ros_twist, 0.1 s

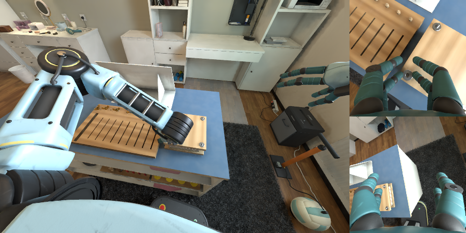R 554 -284 1092, 51 27 -82, -7 -93 -35, 112, tips 19 -66 131, 19 66 131, -19 66 131, -19 -66 131. L 384 135 884, 39 31 -87, 63 -78 0, 19, tips 18 17 131, 19 -18 131, -19 -18 131, -19 18 131. Base. Head 17 50. Camera 127 21 1332, 62 19 -76, 29 -96 0

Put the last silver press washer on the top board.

right_twist: {linear: {x: 0.000, y: 0.000, z: 0.000}, angular: {x: 0.00, y: 0.00, z: 0.00}}
right_gripper: {position: 0.112}
right_thumb: {thumb_x: 0.000, thumb_y: 0.000, thumb_z: 0.000}
right_index: {index_x: 0.000, index_y: 0.000, index_z: 0.000}
right_middle: {middle_x: 0.000, middle_y: 0.000, middle_z: 0.000}
right_ring: {ring_x: 0.000, ring_y: 0.000, ring_z: 0.000}
left_twist: {linear: {x: 0.000, y: 0.000, z: -0.016}, angular: {x: 0.00, y: 0.00, z: 0.00}}
left_gripper: {position: 0.019}
left_thumb: {thumb_x: 0.000, thumb_y: 0.000, thumb_z: 0.000}
left_index: {index_x: 0.000, index_y: 0.000, index_z: 0.000}
left_middle: {middle_x: 0.000, middle_y: 0.000, middle_z: 0.000}
left_ring: {ring_x: 0.000, ring_y: 0.000, ring_z: 0.000}
cmd_vel: {linear: {x: 0.000, y: 0.000}, angular: {z: 0.00}}
head: {pan: 0.00, tilt: 0.00}
